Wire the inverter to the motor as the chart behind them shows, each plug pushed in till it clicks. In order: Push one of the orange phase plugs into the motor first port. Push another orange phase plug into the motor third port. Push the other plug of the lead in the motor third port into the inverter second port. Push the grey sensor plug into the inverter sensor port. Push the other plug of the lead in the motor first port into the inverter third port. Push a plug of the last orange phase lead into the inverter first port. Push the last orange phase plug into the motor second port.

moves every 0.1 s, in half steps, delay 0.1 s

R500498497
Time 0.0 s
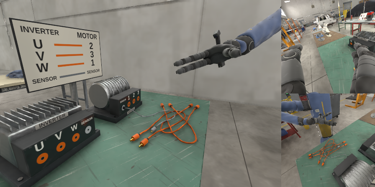C518 R550509365429515431437530572152t500408677i515590678m485590678e703447460

B499504502
B498514507
B496528513
B493541519
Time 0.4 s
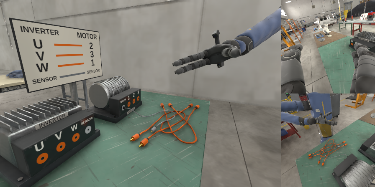C518 R549509363429514431436530571152t500408677i515590678m485590678e700447459

B491552524
B490559528
B489562530
R503498500 B489562530
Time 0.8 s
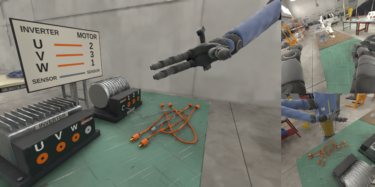C518 R525509337435515426431530566152t500408677i515590678m485590678e673447447

B489558528
B491550524
B493540519
B496527513
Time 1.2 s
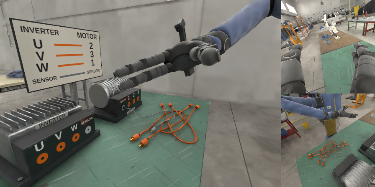C518 R505509311441515421426530561152t500408677i515590678m485590678e645448431

hold
hold
hold
hold
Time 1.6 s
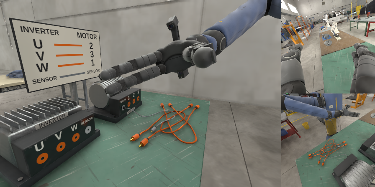C518 R502509306442514420425530559152t500408677i515590678m485590678e637448426

hold
R502504518504502495500t500504500i500496500m500496500e537526510
R512512549506504491500t500512500i500488500m500488500e570532513
R522518583506508480500i500489500m500489500e588506504
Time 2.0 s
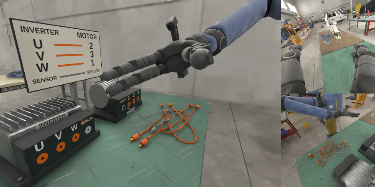C518 R502510309441517421427531561152t500411677i515587679m485587679e638449427

R523522597506512465500t500510499i500490499m500490499e593494498
R523524604509518459500t500507499i500490499m500490499e592492492
R521526605514522455500t500506500i500489500m500489500e580476485
R521524605520526457500t500506500i500488500m500488500e566468482
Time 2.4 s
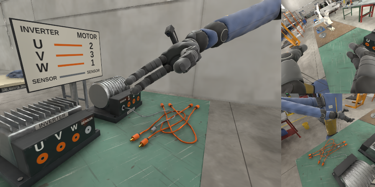C518 R507516330440534428442543569124t500425676i515572678m485572678e656450427

R522524602524530456500t500507500i500488500m500488500e552468481
R523524604527534457500t500508500i500488500m500488500e535454478
R523524604528538458500t500508500i500488500m500488500
R522524602532540461500t500508500i500488500m500488500e502450480
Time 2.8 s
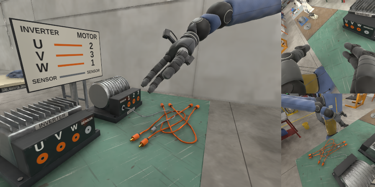C518 R512523353440561448472545585101t500433677i515557678m485557678e668444423

R521526600536542463500t500509500i500488500m500488500e487450482
R522526602536546468500t500509500i500488500m500488500e471440476
R521526600537548472500t500510500i500488500m500488500e461434475
R522526602537548476500t500510500i500488500m500488500e454460487
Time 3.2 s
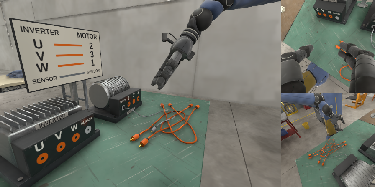C518 R517529375446582481509528596076t500444677i515542678m485542678e667433419

R522528602537548479500t500512500i500489500m500489500e444472493
R521530605534550483500t500512500i500495500m500495500e440476495
R520528603532548487500t500512500i500496500m500496500e441498504
R522530602526546493500t500512500e454516510
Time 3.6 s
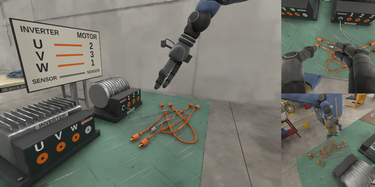C518 R522536398457589516543504590051t500458677i515531678m485532678e658427417

R522530602521544499500t500503499i500496499m500496499e471518511
R522528605510542505500t500511497i500489498m500489498e497528514
R523528606503540508500t500503500i500498500m500498500e521566529
R524530608496538509500t500510498i500495499m500495499e534576531
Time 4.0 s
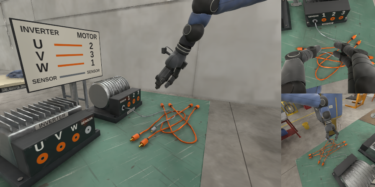C518 R527543421466587536568497573032t500470675i515524677m485524677e653431420

R525532610496538509500t500498501i500506501m500506501e533560522
R524530608496536512500i500505501m500505501e530548514
R521528605495536510500e525544513
R521532605482536502500e500534512
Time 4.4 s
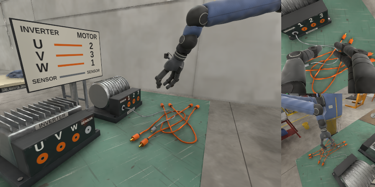C518 R532549441469586540583504556035t500470676i515527678m485527678e660443424

R519538604468538490500e467524511
R515546599455536481500e432520512
R512552590450534477500
R509556575456534478500
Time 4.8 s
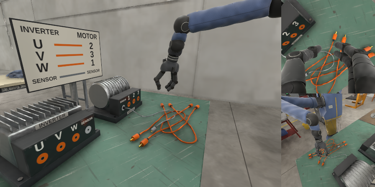C518 R537559465486596523596508527038t500469676i515529678m485529678e654448426

R510558560464530480500
R508552542478522488500
R507538529491512494500
R505518511498506497500
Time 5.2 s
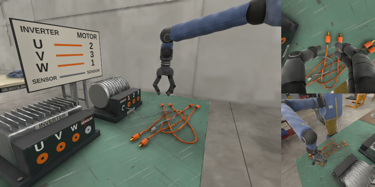C518 R539572477499600500600501507038t500469676i515529678m485529678e636455428

hold
R500498496
hold
hold
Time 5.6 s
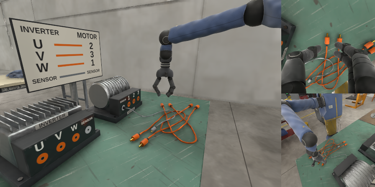C518 R540573478500600500600500506038t500469676i515529678m485529678e633457429

hold
R500494496
R498492494
hold
hold
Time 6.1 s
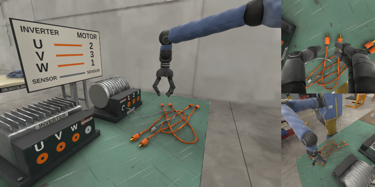C518 R539573477500600500600500506038t500469676i515529678m485529678e633457429

hold
R500516496i500499500m500499500
R500536493t500505499i500496499m500496499
R499550491500498500500t500502501i500498500m500498500
R497550492501498502500t500505499i500496499m500496499e492526505
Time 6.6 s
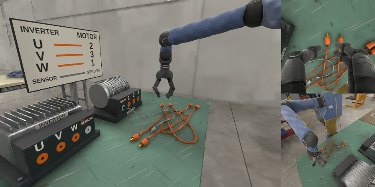C518 R539577477501600500600499506036t500470676i515528678m485528678e633459429

R499552491t500511497i500490498m500490498
R500546493t500499500i500501500m500501500
R501538494t500496502
R501528497t500494502
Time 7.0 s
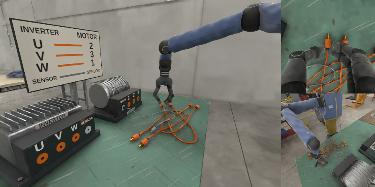C518 R539588476500600500600500507022t500478674i515522677m485522677e632463430

R501514497i500502501m500502501
R501502497
hold
hold
